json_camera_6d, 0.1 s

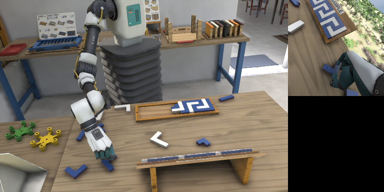R -152 250 928, 7 85 52, 65 36 -67, 16, tips 17 25 106, 17 68 108, 6 44 74, -10 40 66, -21 39 60. Base. Camera 1536, -8 -85 -52
{"arm": {"position": [-0.152, 0.250, 0.928], "rotation": [0.754, -0.389, 0.529, 0.653, 0.355, -0.669], "gripper": 0.016, "thumb": [0.017, 0.025, 0.106], "index": [0.017, 0.068, 0.108], "middle": [0.006, 0.044, 0.074], "ring": [-0.010, 0.040, 0.066], "little": [-0.021, 0.039, 0.060]}, "base": [0.000, 0.000, 0.000]}

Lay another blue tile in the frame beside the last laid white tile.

{"arm": {"position": [-0.152, 0.252, 0.929], "rotation": [0.754, -0.389, 0.529, 0.653, 0.355, -0.669], "gripper": 0.016, "thumb": [0.017, 0.025, 0.106], "index": [0.017, 0.068, 0.108], "middle": [0.006, 0.044, 0.074], "ring": [-0.010, 0.040, 0.066], "little": [-0.021, 0.039, 0.060]}, "base": [0.000, 0.000, 0.000]}
